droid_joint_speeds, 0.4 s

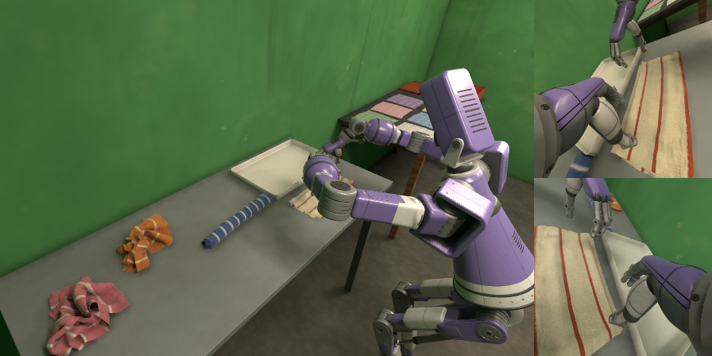R joints 103 41 -64 83 84 -62 -14, 626 -127 926, 3 4 -100, 64 77 5, 68, tips 15 6 124, 21 88 125, 4 88 125, -13 89 121. L joints 132 45 -107 99 91 -39 7, 575 84 929, 4 -5 -100, -66 75 -6, 69, tips 15 -5 125, 21 -89 126, 4 -89 126, -13 -89 122. Torso joints 369. Base. Camera 20 1061 1702, 53 -64 -56, -75 -66 5

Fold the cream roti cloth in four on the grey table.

[0.02, -0.26, 0.06, -0.49, 0.38, -0.28, -0.93, 0.22, 0.000, -0.007, 0.000, 0.000, 0.008, 0.000, 0.002, 0.008, 0.000, 0.000, 0.008, 0.000, -0.17, -0.01, 0.17, -0.08, 0.51, -0.18, -0.94, 0.20, 0.000, 0.007, 0.000, 0.000, -0.008, 0.000, 0.000, -0.008, 0.000, 0.000, -0.008, 0.000, 0.014, 0.000, 0.000, 0.000]
